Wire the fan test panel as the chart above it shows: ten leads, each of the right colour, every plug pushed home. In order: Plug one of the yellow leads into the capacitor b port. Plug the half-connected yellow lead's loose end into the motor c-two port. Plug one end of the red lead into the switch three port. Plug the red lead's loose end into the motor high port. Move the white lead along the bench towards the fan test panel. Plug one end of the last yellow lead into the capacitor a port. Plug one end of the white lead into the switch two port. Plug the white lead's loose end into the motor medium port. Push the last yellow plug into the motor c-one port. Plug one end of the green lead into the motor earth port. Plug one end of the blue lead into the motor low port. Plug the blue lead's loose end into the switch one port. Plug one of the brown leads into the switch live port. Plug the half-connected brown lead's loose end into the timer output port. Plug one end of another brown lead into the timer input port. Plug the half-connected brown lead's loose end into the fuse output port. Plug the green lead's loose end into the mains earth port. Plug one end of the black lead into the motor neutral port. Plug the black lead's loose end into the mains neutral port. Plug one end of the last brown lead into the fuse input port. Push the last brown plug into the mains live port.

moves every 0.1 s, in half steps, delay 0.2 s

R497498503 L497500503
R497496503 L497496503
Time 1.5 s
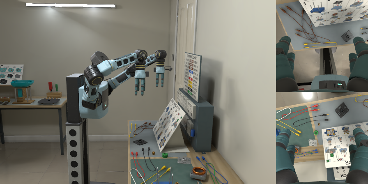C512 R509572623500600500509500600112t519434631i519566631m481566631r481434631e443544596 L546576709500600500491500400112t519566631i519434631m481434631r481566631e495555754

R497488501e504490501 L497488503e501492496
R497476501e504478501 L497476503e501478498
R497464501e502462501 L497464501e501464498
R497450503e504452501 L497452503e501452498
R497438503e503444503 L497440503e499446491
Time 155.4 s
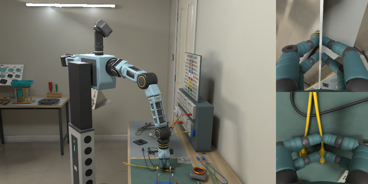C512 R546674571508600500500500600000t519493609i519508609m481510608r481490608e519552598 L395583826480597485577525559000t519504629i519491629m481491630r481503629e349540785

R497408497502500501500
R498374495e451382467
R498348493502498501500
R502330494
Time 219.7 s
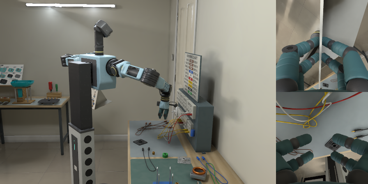C512 R550631664493600501492500400031t519477609i519524609m481524609r481476609e523546600 L395583826480597484577525559000t519504629i519491629m481491630r481503629e349541785

R489484445500376500500
R487484444499376502500
R484484441499376502500
R481486437499374502500
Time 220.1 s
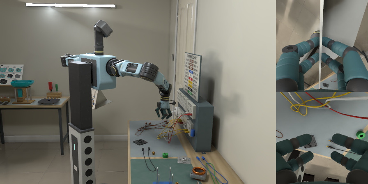C512 R549628655494600496557500418031t519477609i519524609m481524609r481476609e521537598 L395583826480597484577525559000t519504629i519491629m481491630r481503629e349541785

R479484437499376502500
R479486437499382502500
R480486439499392502500
R483490449499410502500
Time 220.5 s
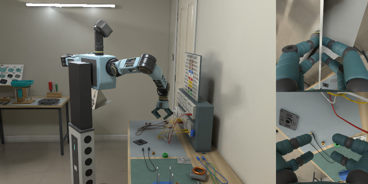C512 R546626646498600492596500473031t519477609i519524609m481524609r481476609e517525597 L395583826480597484577525559000t519504629i519491629m481491630r481503629e349541785

R486492458500432500500
R490494475500458500500
hold
hold
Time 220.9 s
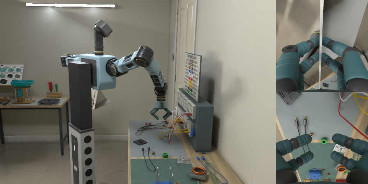C512 R544624639501600492599500515031t519477609i519524609m481524609r481476609e513516597 L395583826480597484577525559000t519504629i519491629m481491630r481503629e349541785

hold
hold
hold
B499496500
B496488500
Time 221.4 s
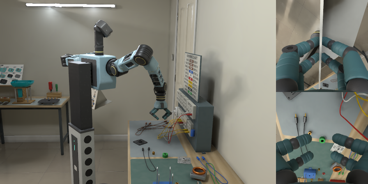C512 R543624638501600492598500518031t519477609i519524609m481524609r481476609e513516597 L395583826480597484577525559000t519504629i519491629m481491630r481503629e349541785

B493480500
B490472500
B487463500
B485456500
